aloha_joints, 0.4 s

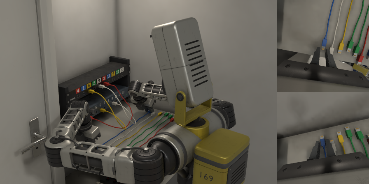R joints 74 44 -71 64 37 -98 97, 568 -475 18, 8 -64 -77, -99 -13 0, 20. L joints 85 17 -84 78 90 -81 -23, 508 4 22, 3 -24 -97, -99 -12 0, 18. Torso joints 326. Base. Camera -525 983 832, 58 -73 -37, -78 -63 0
[1.490, 0.304, -1.464, 1.354, 1.572, -1.410, -0.409, 0.17, 1.296, 0.761, -1.244, 1.117, 0.642, -1.719, 1.700, 0.18, 0.326, 0.000, 0.000, 0.000]

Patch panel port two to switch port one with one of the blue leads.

[1.495, 0.304, -1.479, 1.354, 1.580, -1.398, -0.409, 0.17, 1.297, 0.762, -1.244, 1.118, 0.642, -1.721, 1.699, 0.18, 0.325, 0.000, 0.000, 0.000]
